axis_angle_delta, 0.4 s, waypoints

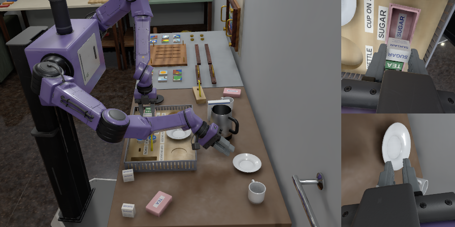R 702 -157 70, 79 -13 -59, 59 -9 80, 18. L 339 28 104, 0 0 -100, -99 -12 0, 40. Base. Camera 651 -1191 937, -14 82 -56, 99 13 -5

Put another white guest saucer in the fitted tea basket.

right position: 0.0 0.0 -0.8; rotation: -0.48 -0.87 -0.06 0.2
left position: 0.0 0.0 -0.2; rotation: -0.31 0.08 -0.95 0.1; gripper: 3.8
base: 0.0 0.0 0.0
